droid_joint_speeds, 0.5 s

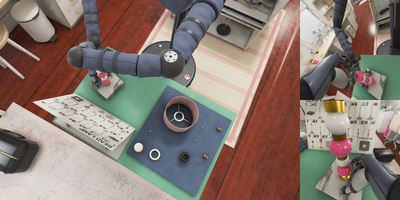R joints 55 23 -96 74 40 -16 77, 548 40 43, -14 56 -81, 97 23 -1, 59, tips 15 -4 124, 15 97 125, 6 43 75, -10 41 66, -22 39 59. L joints 91 27 -95 73 127 -74 -75, 541 57 305, 1 0 -100, 43 90 0, 21, tips 15 -26 125, 24 -62 125, 6 -64 125, -10 -43 56, -22 -42 51. Torso joints 742. Base. Camera 602 554 1081, -18 -24 -95, -80 60 0

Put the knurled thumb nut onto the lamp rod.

[0.00, 0.00, 0.00, 0.00, 0.00, 0.00, 0.00, 0.54, 0.000, -0.002, -0.001, 0.001, 0.003, -0.001, 0.000, 0.000, 0.000, 0.000, 0.000, 0.000, 0.000, 0.000, 0.000, 0.03, -0.72, -0.12, -0.89, -0.26, -1.23, -1.97, 0.93, -0.002, -0.001, 0.000, 0.000, 0.000, 0.000, 0.000, 0.000, 0.000, 0.000, 0.000, 0.000, 0.000, 0.000, 0.000, -0.001, 0.000, 0.000, 0.000]
